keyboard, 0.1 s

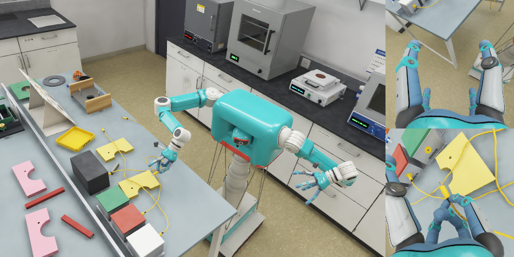R -77 1112 1062, -48 75 -46, 54 66 52, 67, tips 0 -98 105, 7 0 124, 0 -17 79, -8 0 124. L 592 1026 921, -78 62 3, -29 -40 87, 126, tips 0 73 123, 73 0 123, 0 -73 123, -73 0 123. Base. Camera 1214, 5 61 79, 100 -8 0

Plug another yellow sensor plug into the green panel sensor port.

-
